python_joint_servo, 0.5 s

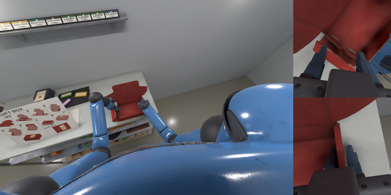R joints -18 0 92 -18 -62 19, 540 -126 27, 56 -10 -82, 1 -99 13, 21. L joints -6 10 106 15 -104 -52, 514 117 141, 17 -27 -95, -89 -46 -3, 62. Torso joints 814. Base. Head -17 58. Camera 94 -21 846, 51 -16 -85, -29 -96 0
right.servo_j([-0.321, -0.002, 1.611, -0.311, -1.087, 0.338])
right.gripper.move(0.021)
left.servo_j([-0.097, 0.172, 1.851, 0.261, -1.815, -0.912])
left.gripper.move(0.062)
torso.move(0.814)
base.move(0.000, 0.000, 0.000)
head.move(-0.298, 1.009)

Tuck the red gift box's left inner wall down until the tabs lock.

right.servo_j([-0.336, -0.004, 1.578, -0.353, -1.049, 0.388])
left.servo_j([0.040, 0.039, 1.906, 0.431, -1.492, -0.267])
